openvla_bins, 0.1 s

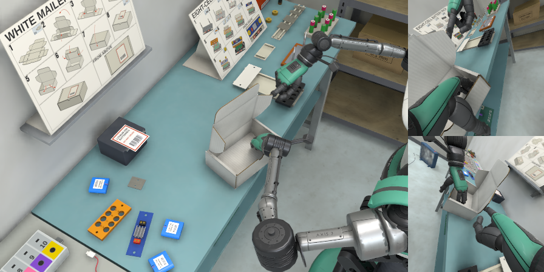R 278 -130 1589, -7 69 72, -88 30 -36, 0, tips 35 85 86, 25 143 97, 5 40 64, -10 38 59, -22 38 54. L 214 72 1525, 8 65 76, 20 73 -65, 89, tips 15 6 125, 21 -99 125, 4 -99 125, -12 -99 121, -28 -99 105. Base. Camera 2062, -1 -66 -75

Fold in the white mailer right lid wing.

129 134 123 128 131 133 0 128 128 128 129 128 128 128 128 128 128 128 128 128 128 128 128 128 128 128 128 128 231 128 128 128 128 128 128 128 128 128 128 128 128 128 128 128 128 128 128
